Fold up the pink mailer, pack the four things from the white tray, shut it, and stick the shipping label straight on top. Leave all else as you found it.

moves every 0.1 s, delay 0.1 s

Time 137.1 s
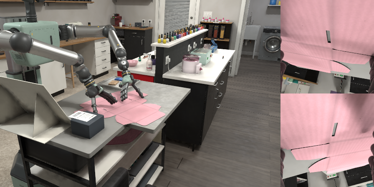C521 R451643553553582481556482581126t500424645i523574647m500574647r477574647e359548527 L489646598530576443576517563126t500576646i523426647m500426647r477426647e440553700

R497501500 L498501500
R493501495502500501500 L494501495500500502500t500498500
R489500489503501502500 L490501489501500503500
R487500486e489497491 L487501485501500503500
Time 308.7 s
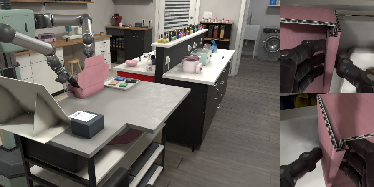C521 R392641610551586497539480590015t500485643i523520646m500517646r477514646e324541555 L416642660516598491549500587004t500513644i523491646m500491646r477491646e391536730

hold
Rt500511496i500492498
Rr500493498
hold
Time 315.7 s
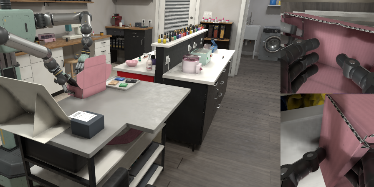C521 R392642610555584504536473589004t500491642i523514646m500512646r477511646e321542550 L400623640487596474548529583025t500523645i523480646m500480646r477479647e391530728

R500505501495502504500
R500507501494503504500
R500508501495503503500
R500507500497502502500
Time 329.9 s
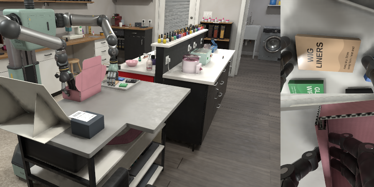C521 R388640596515599492545500589004t500487645i523509646m500509646r477509646e334536554 L449648682500600500525500597106t500563645i523439646m500439646r477439647e423538740

Li500500501
hold
L499503501
L499500501
hold
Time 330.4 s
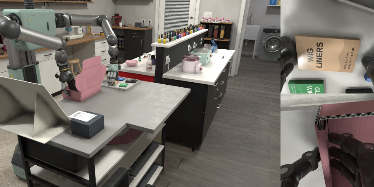C521 R388640596515599492545500589004t500487645i523509646m500509646r477509646e334536554 L449647682500600500525500597107t500563645i523439647m500439646r477439647e423538740

hold
L498500501i500501500
hold
Lt500498500m500502500r500502500
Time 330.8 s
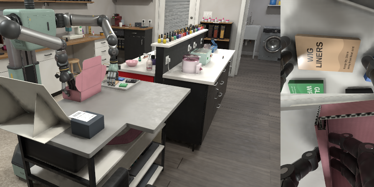C521 R388640596515599492545500589004t500487645i523509646m500509646r477509646e334536554 L449647682500600500525500597105t500563645i523438647m500440646r477439647e423537741

Lt500495500i500505500m500506500r500505500
hold
Lm500506500r500505500
Lt500497500i500506500m500506500r500505500
Lt500497500i500506500m500506500r500505500
Lt500497500i500506500m500506500r500505500
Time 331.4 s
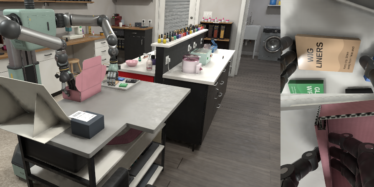C521 R388640596515599492545500589004t500487645i523509646m500509646r477509646e334536554 L449647682500600500525500597094t500559645i523444646m500447646r477445646e423537740

Lt500496500i500506500m500506500r500506500
Lt500496500i500506500m500506500r500506500
Lt500496500i500507500m500506500r500506500
L499500501t500501500i500507500m500501500r500506500
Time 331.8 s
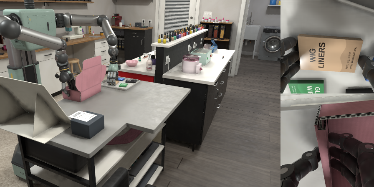C521 R388640596515599492545500589004t500487645i523509646m500509646r477509646e334536554 L449647682500600500525500597088t500556645i523448646m500451646r477450646e423537741

L499499501i500507501m500501501r500501501
Li500506501
Lt500492501i500502501m500504501r500502501
Lt500486501i500503500m500506500r500505500
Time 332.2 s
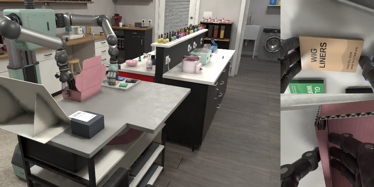C521 R388640597515599492545500589004t500487645i523509646m500509646r477509646e334536554 L449647682500600500525500597087t500557645i523452647m500452647r477452647e423537741

Lt500481501i500506500m500508500r500508500
L499498501t500483500i500507500m500508500
L499491501i500509500m500509500r500509500
L497482500m500510500
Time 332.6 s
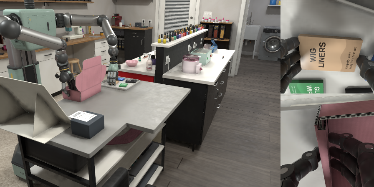C521 R388640596515599492545500589004t500487645i523509646m500509646r477509646e334536554 L449645682500600500525500597084t500554645i523452647m500452647r477452647e423537741

L490476500500501500500
L481474500500502500500e498483506
L471472499500503500500e498483508
L465472498500503500500e497486509
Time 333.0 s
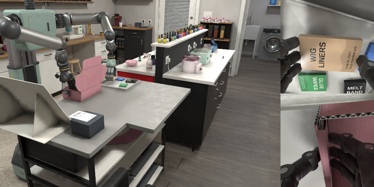C521 R388640596515599492545500589004t500487645i523509646m500509646r477509646e333536554 L442635682500600500528500596084t500554645i523452647m500453647r477453647e422530745

L463474493500504500500
L462481487501504501500
L465486475501504501500
L465494467501504500500
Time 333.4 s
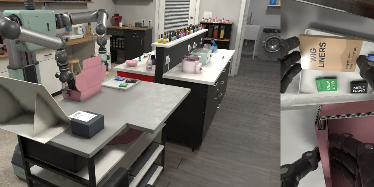C521 R388639597515599492545500589004t500487645i523509646m500509646r477509646e333537553 L426626675500600500534500594084t500554645i523452647m500453647r477453647e422526743

L465496462500504500500e502491458
L465496461500505501500e500486456
L471497459500504500500e498492454
L476500456500503500500e496500452
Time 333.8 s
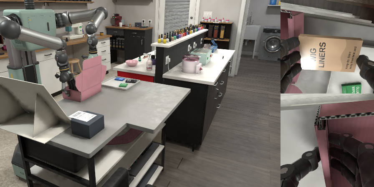C521 R388640597515599492545500589004t500487645i523509646m500509646r477509646e334536554 L413625658500600500539499592084t500554645i523452647m500453647r477453647e422522724

Ri500491497m500482491 L482501455500502500500e493503452
L485501453499502500500
L487501453499502500500
L488505455500502500500
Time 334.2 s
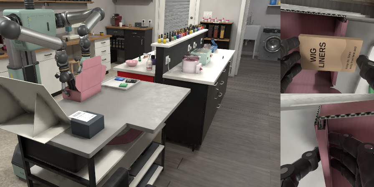C521 R388640596515599492545500589004t500487645i523509647m500508646r477509646e334536554 L405626635500600501543499590084t500554645i523452647m500453647r477453647e418524704

L492517465
L497529478
L500536490e496523486
L500536498e498522491
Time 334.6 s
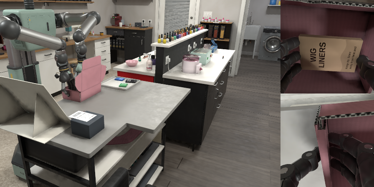C521 R388640596515599492545500589004t500487645i523509647m500508646r477509646e333536554 L404638626500600501543499590084t500554645i523452647m500453647r477453647e414532691

L499529500
L498519500e499520497
L499509500e499512500
L499503501499500500500
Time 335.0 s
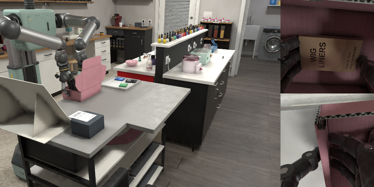C521 R388640596515599492545500589004t500487645i523509647m500508646r477509646e334536554 L404647626500600501543499590084t500554645i523452647m500453647r477453647e413539690

hold
hold
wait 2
L500498502
L500498503
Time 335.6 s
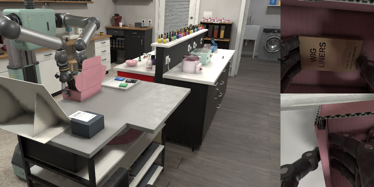C521 R388640596515599492545500589004t500487645i523509647m500508646r477509646e334536554 L403647626500600500543500590084t500554645i523452647m500453647r477453647e413539690

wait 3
Lt500492501i500504500m500505500r500504500
Lt500501500i500500501m500500501r500500501
Li500499500m500499500r500499500
Li500499500m500499500r500499500
Lt500501500i500499500m500499500r500499500
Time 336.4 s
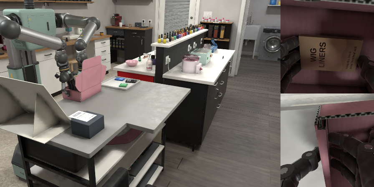C521 R388640596515599492545500589004t500487645i523509647m500508646r477509646e334536554 L404647626500600500543500590088t500557645i523451647m500451647r477451647e413539690

Li500499500m500499500r500499500
Lt500504500i500495500m500495500r500495500
Lt500507500i500492500m500492500r500492500
Lt500505500i500492500m500492500r500492500
Lt500502500
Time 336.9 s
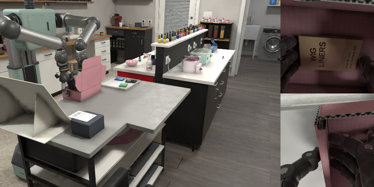C521 R388640596515599492545500589004t500487645i523509647m500508646r477509646e334536554 L404647626500600500543500590100t500562645i523444647m500444647r477444647e413539690

Lr500497499
Lt500499500
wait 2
L499492502
Rt500519491i500491496m500482490 L499478503
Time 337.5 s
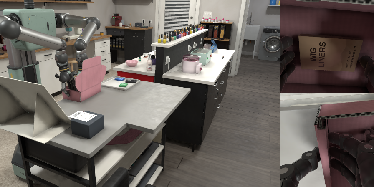C521 R388640596515599492545500589004t500487645i523509647m500508646r477509646e334536554 L404646626500600500543500590101t500561645i523442647m500442647r477441647e414538691

L499464505
L499454506
L499458516e505470517
L501470533e507468527
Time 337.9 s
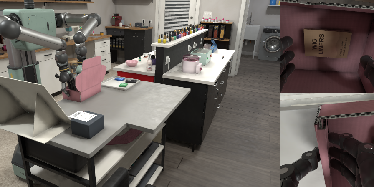C521 R388640596515599492545500589004t500487645i523509647m500508646r477509646e334536554 L404629629500600500543500590101t500561645i523442647m500442647r477441646e416527696

L505484546e510475538
L510494550
L514499550
L516500551
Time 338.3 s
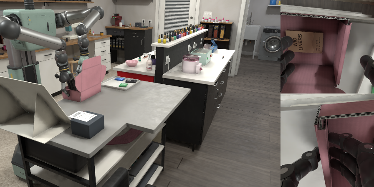C521 R388640596515599492545500589004t500487645i523509647m500508646r477509646e333536554 L407625647500600500543500590101t500561645i523442647m500442647r477441646e420521715

L516500546501505500500
L517499535501512500500e502495533
L519499529500516500500e500496528
L520499528500518500500e500502529
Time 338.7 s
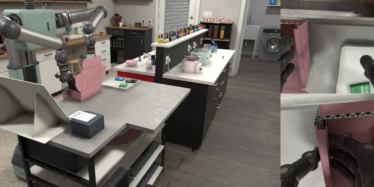C521 R388639597515599492545500589004t500487645i523509647m500508646r477509646e333536554 L414625665500600500553500585101t500561645i523442647m500442647r477441646e422519732

L519500528500518500500e499503528
L519500528500518499500e497498524
L519499528501518499500e497497523
L519499528501518500500e497500523
